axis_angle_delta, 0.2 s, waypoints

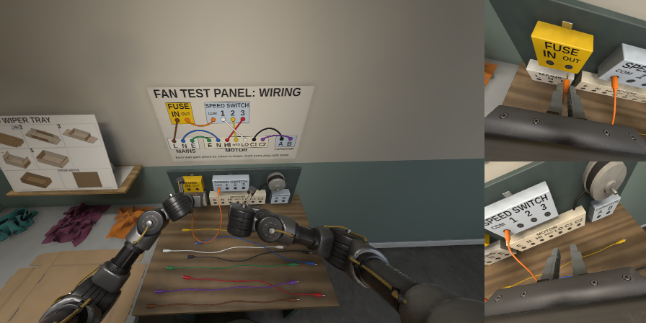R 531 -22 1062, 70 -11 -71, -16 -99 0, 21. L 593 214 1043, 71 3 -71, 3 -100 -1, 10. Base. Head 0 40. Camera 137 -4 1642, 76 0 -64, 0 -100 0

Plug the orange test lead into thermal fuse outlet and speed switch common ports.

right position: -0.5 -5.6 -0.4; rotation: -0.09 0.00 -1.00 5.5
left position: 0.7 0.1 0.0; rotation: -0.81 -0.56 -0.19 0.4; gripper: 0.0
base: 0.0 0.0 0.0
